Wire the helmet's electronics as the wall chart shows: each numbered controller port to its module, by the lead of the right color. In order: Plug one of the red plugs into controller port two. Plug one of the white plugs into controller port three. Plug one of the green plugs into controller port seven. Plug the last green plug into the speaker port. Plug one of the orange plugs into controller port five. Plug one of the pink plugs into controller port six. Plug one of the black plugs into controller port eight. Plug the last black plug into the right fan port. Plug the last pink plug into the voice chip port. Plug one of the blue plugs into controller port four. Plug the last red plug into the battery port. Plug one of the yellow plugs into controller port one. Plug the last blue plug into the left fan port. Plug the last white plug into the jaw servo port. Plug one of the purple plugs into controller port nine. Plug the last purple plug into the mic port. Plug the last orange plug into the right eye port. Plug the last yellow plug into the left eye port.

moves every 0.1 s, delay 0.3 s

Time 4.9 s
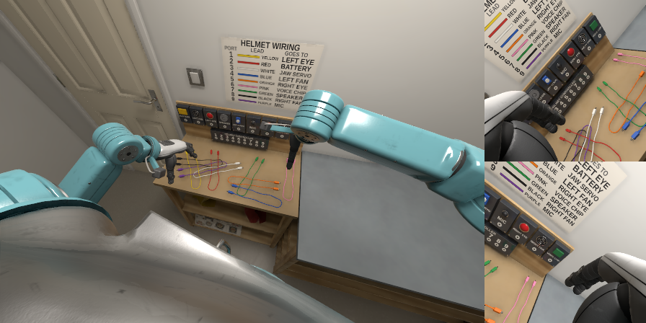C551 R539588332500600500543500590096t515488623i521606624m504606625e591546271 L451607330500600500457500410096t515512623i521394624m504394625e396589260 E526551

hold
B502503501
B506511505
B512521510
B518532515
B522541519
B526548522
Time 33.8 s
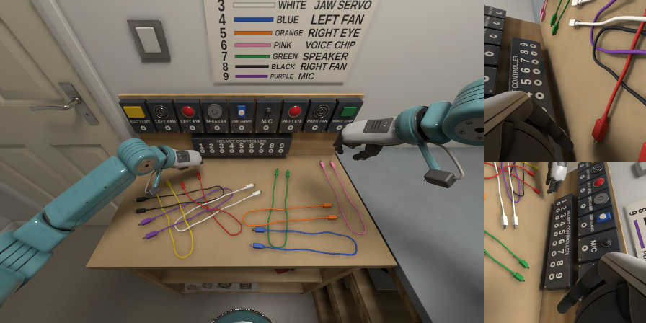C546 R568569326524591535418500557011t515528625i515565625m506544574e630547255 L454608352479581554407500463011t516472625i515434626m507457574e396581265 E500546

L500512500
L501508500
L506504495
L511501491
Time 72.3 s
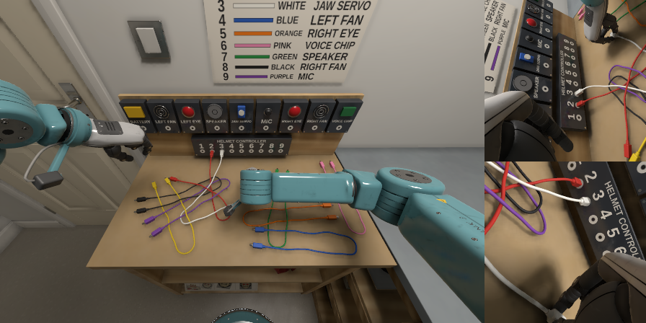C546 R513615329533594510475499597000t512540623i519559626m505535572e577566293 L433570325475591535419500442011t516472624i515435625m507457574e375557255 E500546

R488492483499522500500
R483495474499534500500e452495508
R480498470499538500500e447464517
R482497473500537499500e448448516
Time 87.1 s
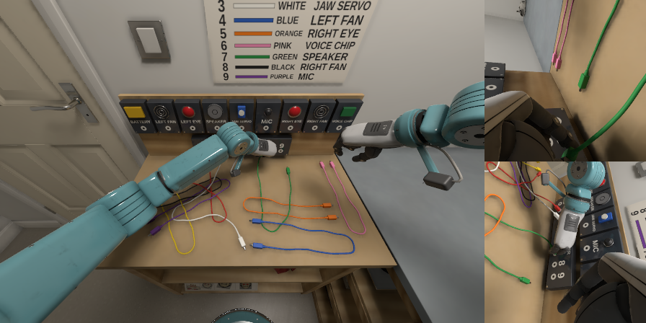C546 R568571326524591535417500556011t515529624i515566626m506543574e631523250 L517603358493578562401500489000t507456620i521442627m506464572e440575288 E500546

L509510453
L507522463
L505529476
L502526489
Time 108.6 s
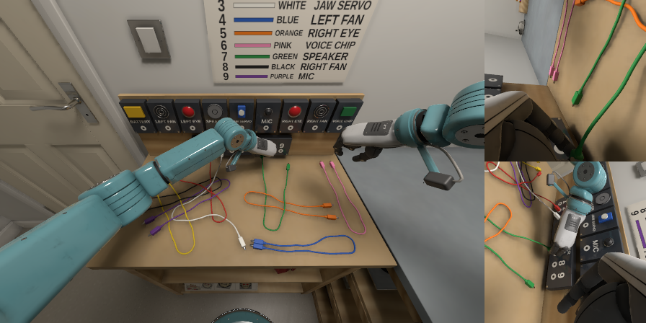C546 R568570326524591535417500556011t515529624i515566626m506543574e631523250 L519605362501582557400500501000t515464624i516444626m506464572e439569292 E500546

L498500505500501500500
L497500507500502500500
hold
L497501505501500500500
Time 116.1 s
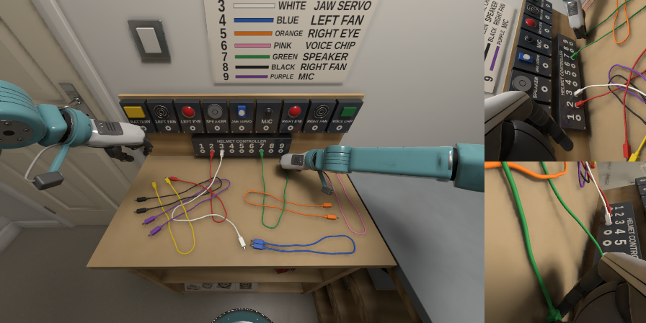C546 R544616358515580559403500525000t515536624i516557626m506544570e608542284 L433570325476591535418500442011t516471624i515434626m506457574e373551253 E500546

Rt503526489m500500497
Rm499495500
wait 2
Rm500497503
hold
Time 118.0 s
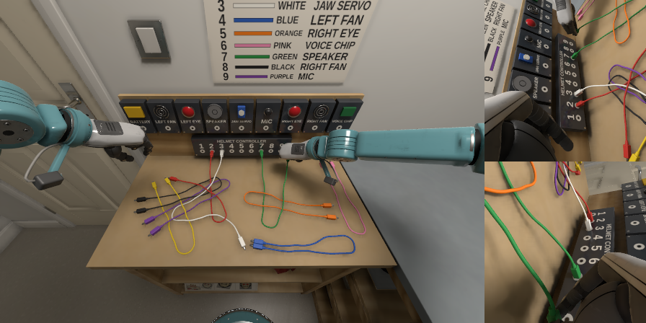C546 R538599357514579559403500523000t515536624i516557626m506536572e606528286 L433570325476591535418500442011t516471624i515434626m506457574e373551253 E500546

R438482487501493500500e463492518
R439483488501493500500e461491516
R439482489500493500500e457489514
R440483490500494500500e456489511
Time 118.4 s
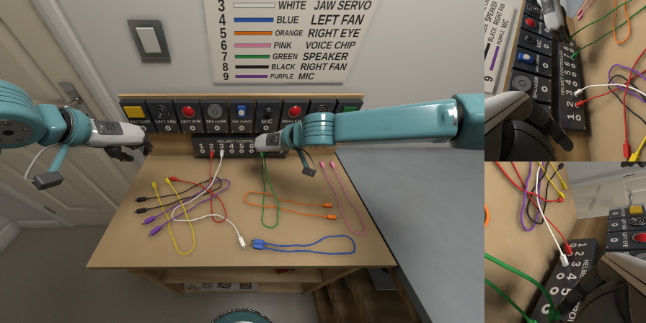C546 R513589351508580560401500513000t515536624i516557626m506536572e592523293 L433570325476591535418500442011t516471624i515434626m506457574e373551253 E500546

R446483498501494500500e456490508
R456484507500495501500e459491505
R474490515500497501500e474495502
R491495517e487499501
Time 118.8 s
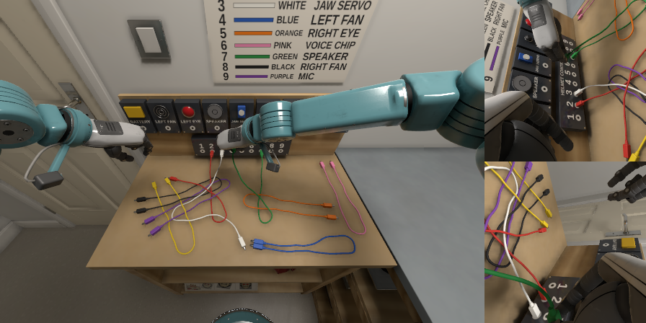C546 R484581347502579561400501503000t515536624i516557626m506536572e573519298 L433570325476591535418500442011t516471624i515434626m506457574e373551253 E500546

R500498511e496499500
hold
hold
hold
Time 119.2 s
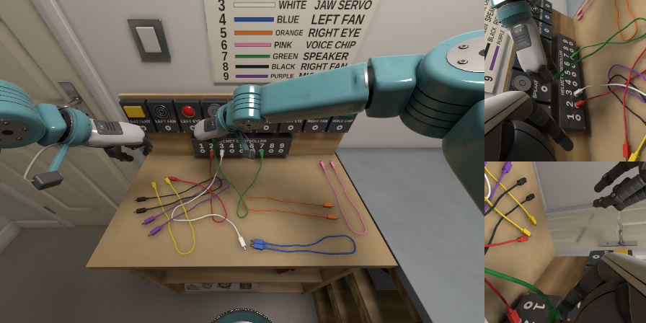C546 R477578352500579561400500500000t515536624i516557626m506536572e565517298 L433570325476591535418500442011t516471624i515434626m506457574e372551253 E500546

hold
hold
R500500500
R500500501
R501500508499501500500
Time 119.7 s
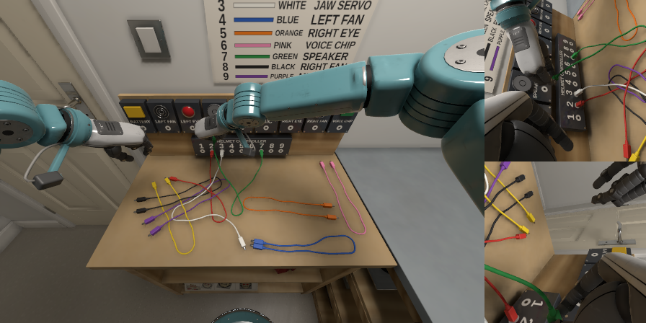C546 R477578352500579561400500500000t515536624i516557626m506536572e565517298 L433570325476591535418500442011t516471624i515434626m506457574e373551253 E500546

R501500515498501500500
R501500517498501500500
R500499515
R500499512
R500500510
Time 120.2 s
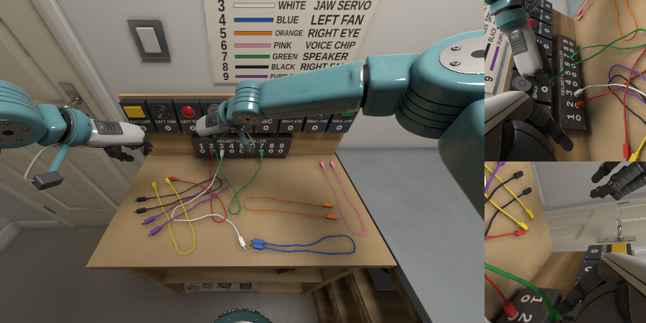C546 R478578357501580560400500501000t515536624i516557626m506536572e563518299 L433570325476591535418500442011t516471624i515434626m506457574e373551253 E500546

R501500509
R502500507
R502500505
hold
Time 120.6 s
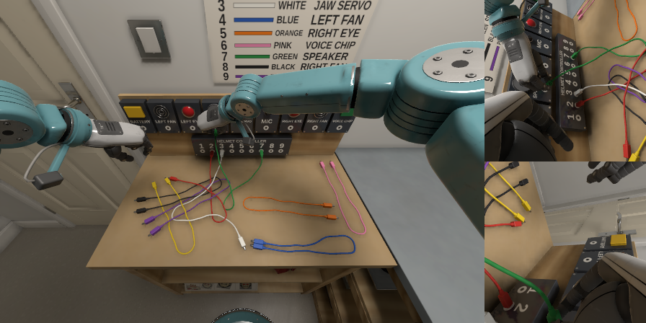C546 R478578362501581559400500501000t515536624i516557626m506536572e561521299 L433570325476591535418500442011t516471624i515434626m506457574e373551253 E500546

hold
R502500505501498500500
R503500507501496500500
R504501507
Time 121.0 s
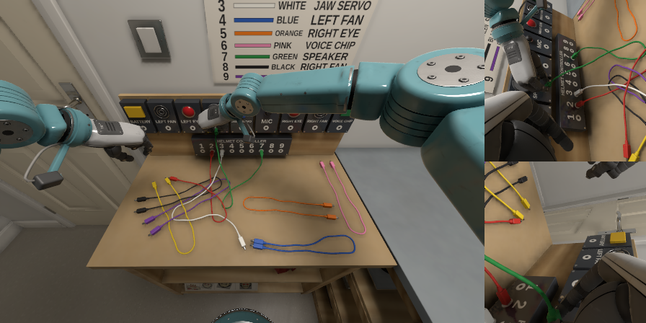C546 R478578363501581559400500501000t515536624i516557626m506536572e561522300 L433570325476591535418500442011t516471624i515434626m506457574e373551253 E500546

R503501505500499500500
hold
hold
R503501505501500499500
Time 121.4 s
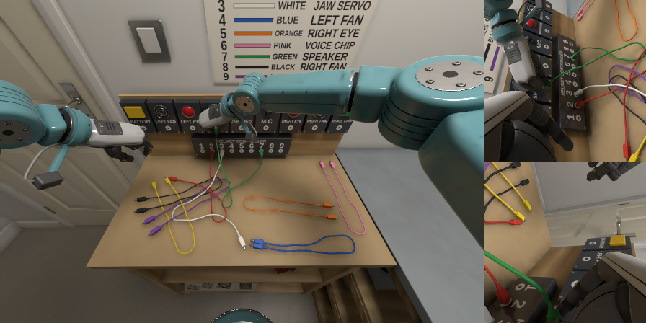C546 R478578363498580560400500497000t516536624i516556625m506536572e562524300 L433570325476591535418500442011t516471624i515434626m506457574e373551253 E500546

R503501506501498499500
R504501508500496500500
R506501510500496500500
R506501510
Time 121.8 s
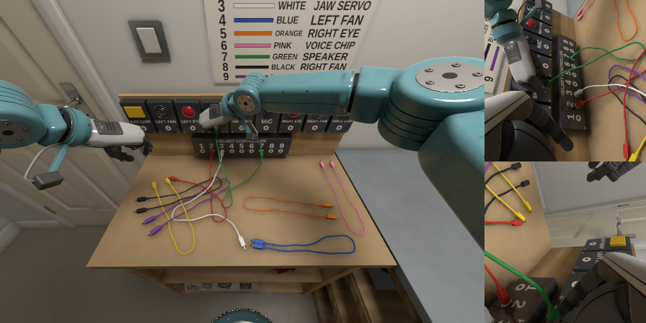C546 R478578363498580560400500496000t516536624i516556625m506536572e562524300 L433570325476591535418500442011t516471624i515434626m506457574e373551254 E500546

R504500510501500500500
R503500510
R502501510
R501502510501504499500
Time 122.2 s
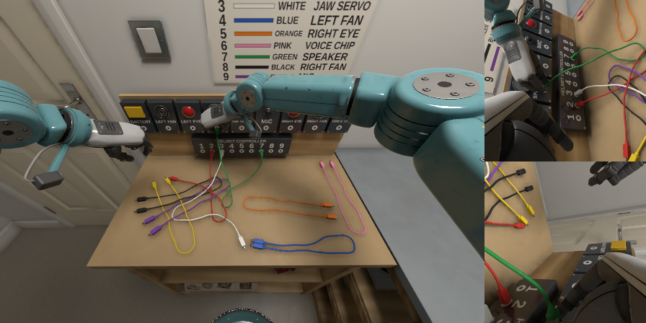C546 R478578364494581559400500491000t517536624i516556625m506536572e563527301 L433570325476591535418500442011t516471624i515434626m506457574e373551254 E500546

R501503508501506499500e493491499
R502503506501505500500
R504504506501502500500
R505504506501498500500
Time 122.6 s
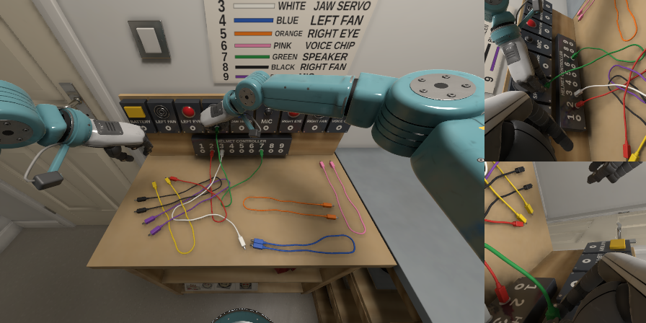C546 R478578365496581559400500493000t518536624i516556625m506536572e561525300 L433570325476591535418500442011t516471624i515434626m506457574e373551253 E500546

R505503505501496500500
R503502501500501500500
R500501498500506500500
R499501498500506499500
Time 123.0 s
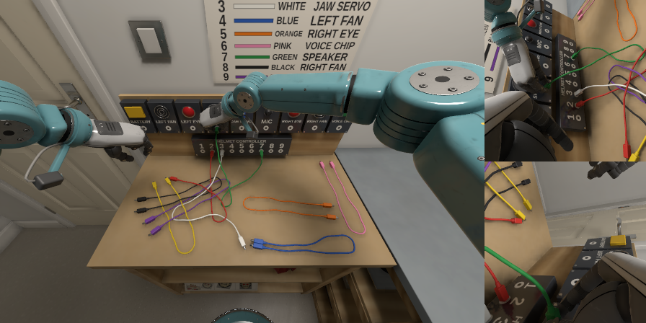C546 R478578365495580560400500493000t518536624i516556625m506536572e562526301 L433570325476591535418500442011t516471624i515434626m506457574e373551254 E500546

hold
hold
hold
Rt501514495i503485494
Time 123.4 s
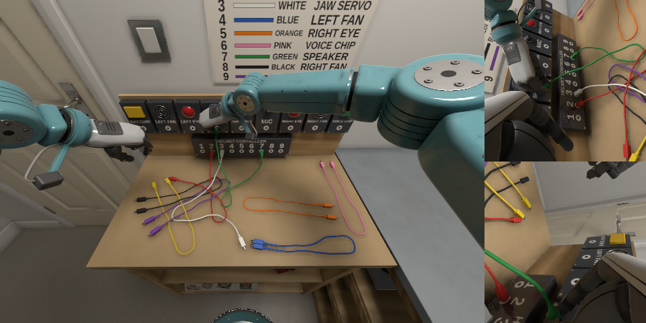C546 R478578364499580560400500498000t516536624i516557625m506536572e561522300 L433570325476591535418500442011t516471624i515434626m506457574e373551253 E500546

R500501499t501500500i500499500
Rt500499500i500501500
Rt500498500i500501500
Rt500498500i500501500
Rt500498500i499502500
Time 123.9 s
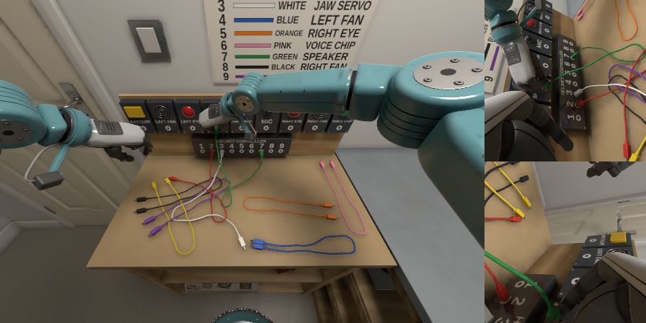C546 R478578364499580560400500499000t516535624i516558626m506536572e561522300 L433570325476591535418500442011t516471624i515434626m506457574e373551253 E500546

Rt500494500i499507499m500502500
Rt499495500i499506499m500505502
Ri500504500
Ri500501500m500503501
Rm500502500
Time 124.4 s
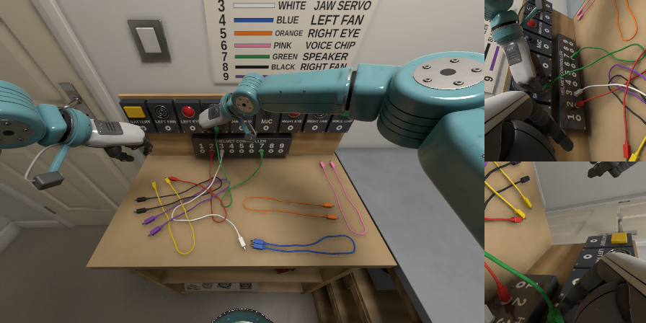C546 R478578364499580560400500499005t516530624i515563625m506537572e561522300 L433570325476591535418500442011t516471624i515434626m506457574e373551253 E500546

Rm500502500
R500496496
R500489489m500502501
R507487482500504500500
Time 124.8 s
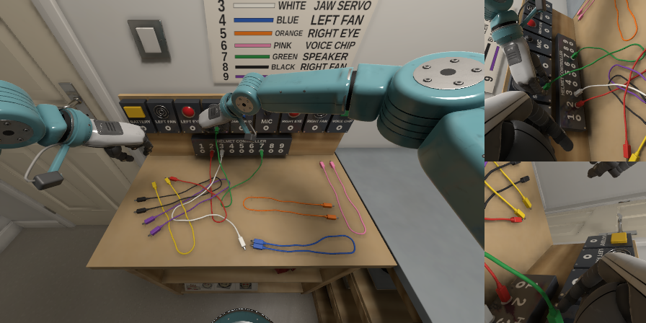C546 R478578364499580560400500499010t515528624i515566625m506541573e561522300 L433570325476591535418500442011t516471624i515434626m506457574e373551253 E500546

R520493476499511500500e523481494
R530500472499517500500m500501501e533494495
R540508473500522500500e534503496
R546514476500526500500
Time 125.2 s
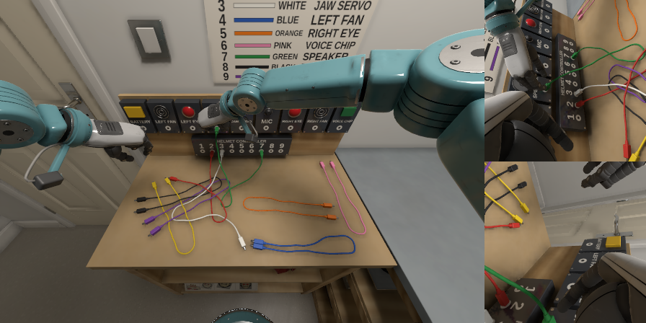C546 R484574355506580559400500509011t515528624i515566625m506543574e566515298 L433570325476591535418500442011t516471624i515434626m506457574e373551253 E500546

R549518477500528500500
R550520477499529500500
R550521477499529500500
R551521477499529499500e513509497
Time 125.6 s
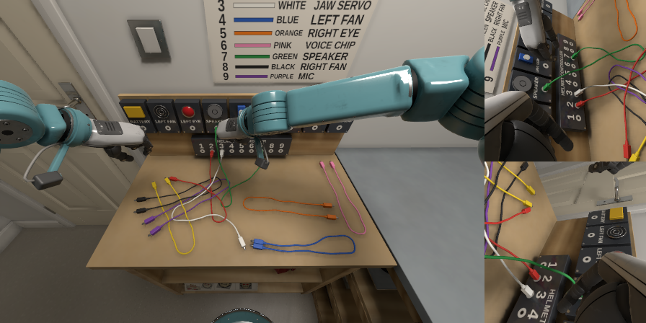C546 R501579346524580555408500540011t515528624i515566625m506544574e580518296 L433570325476591535418500442011t516471624i515434626m506457574e373551253 E500546

R551522478499529499500e512508497
R551521478500529499500e512511497
R552521478499529499500e514513496
R553522478499529499500e513514496
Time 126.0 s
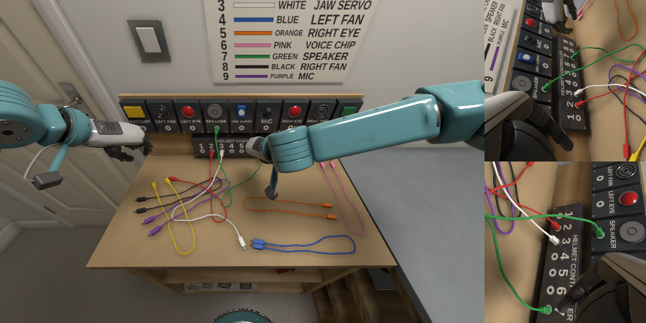C546 R523588336543581540432499574011t515528624i515566625m506544574e588522295 L433570325476591535418500442011t516471624i515434626m506457574e373551253 E500546

R553522478499529499500e514512495
R552521479499529499500e514511494
R550519480499528499500e516511492
R545518481499525499500e517513491
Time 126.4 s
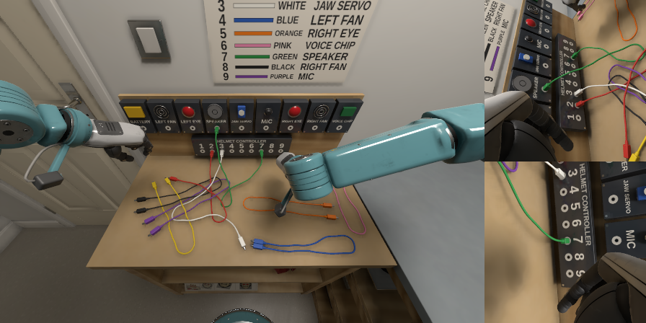C546 R546596326555581519468499595011t515528624i515566625m506544574e595527292 L433570324476591534418500442011t516471624i515434626m506457574e373551253 E500546

R533514486499518499500e512510493
R520509492499511499500
R510504496
hold
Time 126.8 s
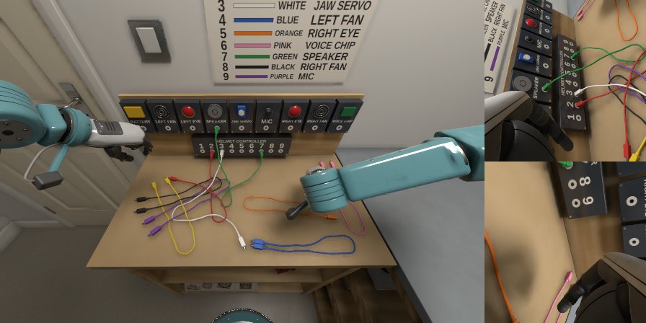C546 R564604318558581499502500600011t515528624i515566625m506544574e602532289 L433570325476591535418500442011t516471624i515434626m506457574e372551253 E500546

R500500500500501500500
hold
hold
R499512499
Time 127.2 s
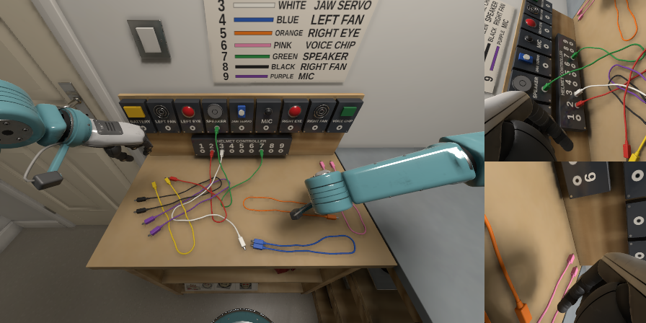C546 R567604317558581496507500600011t515528624i515566625m506544574e603533288 L433570325476591535418500442011t516471624i515434626m506457574e373551253 E500546

R499524499500501500500
R499524499
R499518500
R500512500
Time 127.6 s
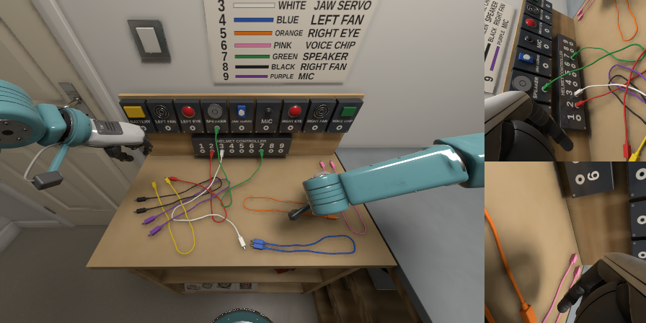C546 R567611317559581495509500600011t515528624i515566625m506544574e601536289 L433570325476591535418500442011t516471624i515434626m506457574e373551253 E500546

R501509500
R500505500
hold
hold
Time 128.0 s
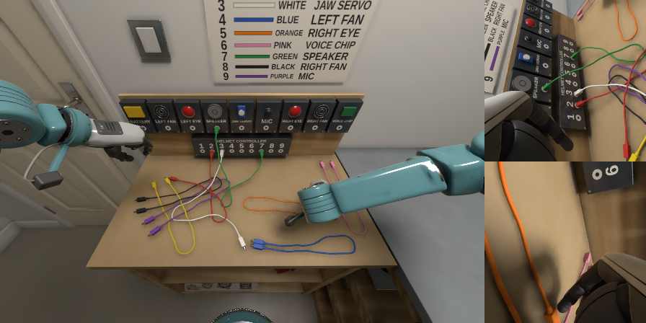C546 R567615316559581495509500600011t515528624i515566625m506544574e600540290 L433570325476591535418500442011t516471624i515434626m506457574e373551253 E500546

Rt500502500i500498500
Rt500504500i500496500
hold
Rt501504500i501495500
Rt501504500i501495500
Rt500504500i501494500
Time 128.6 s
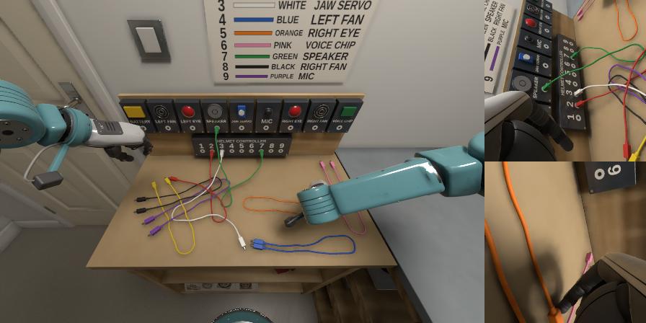C546 R567616317558581495508500600007t515531624i515564626m506544574e600540290 L433570325476591535418500442011t516471624i515434626m506457574e373551253 E500546

Rt500504500i501493499
Rt500504500i501493499
Rt500503499i501493498
Rt502514495i503484494m500500497
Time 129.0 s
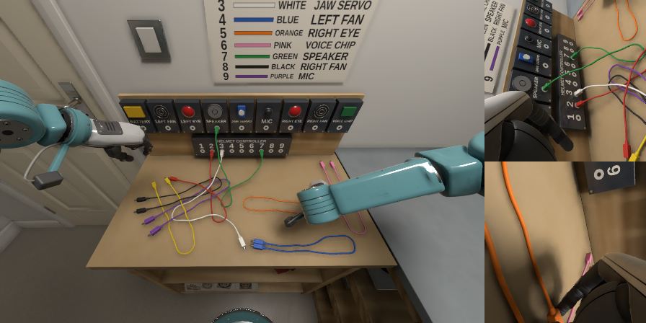C546 R567616317558581495508500600002t515535624i516560626m506544574e600540290 L433570325476591535418500442011t516471624i515434626m506457574e373551253 E500546

Rt503524490i505474489
Rt503527488i505472487m500500497
Rt503527488m500500497
Rm500500497
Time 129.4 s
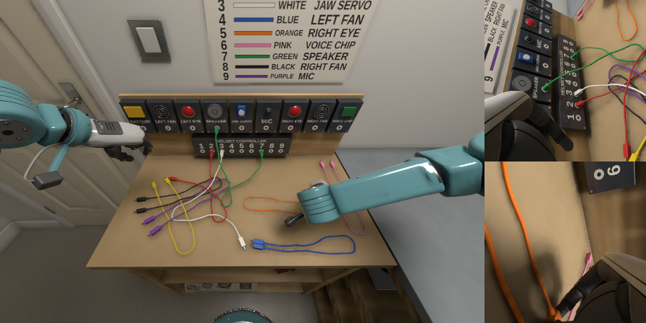C546 R567616317558581495508500600000t515537624i516558626m506544572e600540290 L433570325476591535418500442011t516471624i515434626m506457574e373551253 E500546

Ri505472486m500500497
Rm500500497
hold
Rm499495500
hold
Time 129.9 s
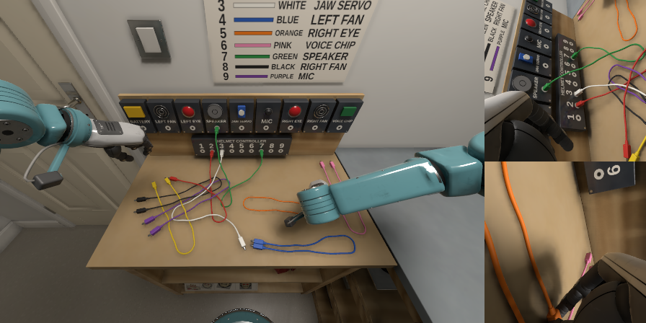C546 R567615317559581495509500600000t515537624i516558626m506544567e600540290 L433570325476591535418500442011t516471624i515434626m506457574e373551253 E500546

hold
Rm500497502
Rm500497503
Rm500497503
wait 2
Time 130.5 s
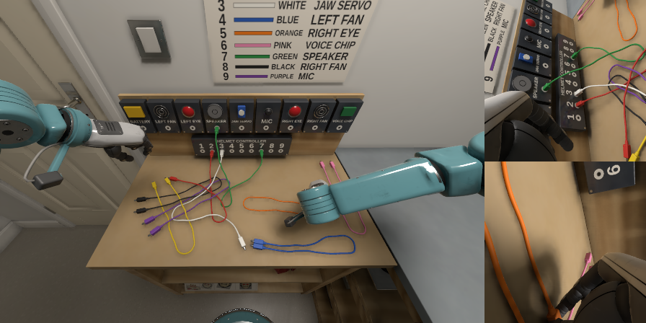C546 R567615317559581495509500600000t515537624i516557626m506537571e600540290 L433570325476591535418500442011t516471624i515434626m506457574e373551253 E500546

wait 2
R500490500e501491500
R499476500500499500500e504483498
R495457501500491500500e510471493
R488444503500481500500e512462489
R475447506500470499500
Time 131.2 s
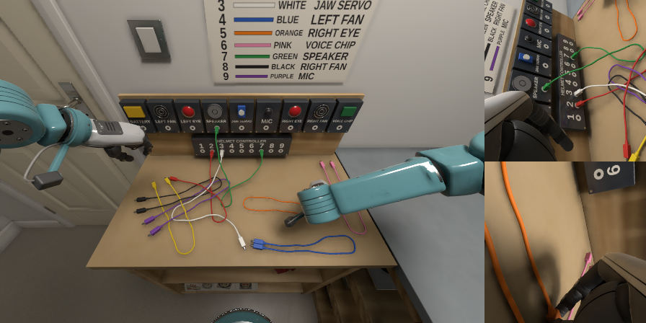C546 R567612317558581495508500600000t515537624i517557626m506536572e601537289 L433570324476591535418500442011t516471624i515434626m506457574e372551253 E500546

R462458510500462499500
R450475514500461499500
R441488516500462499500e485489508
R437497518500464499500e477492513
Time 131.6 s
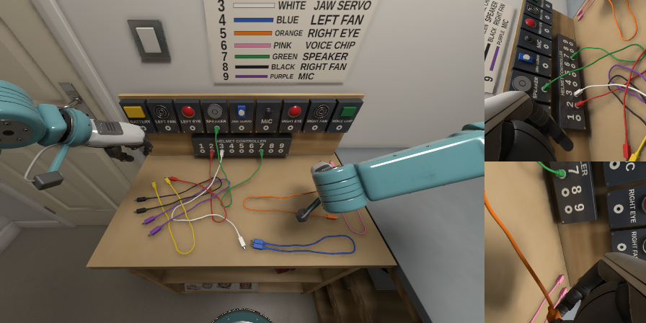C546 R559592319557581515475500597000t515537624i517557626m506536572e605522285 L433570325476591535418500442011t516471624i515434626m506457574e373551253 E500546

R437500518500465500500e479496512
R437502519500465501500e478500512
R439505521501465501500e477501512
R444514526501465501500
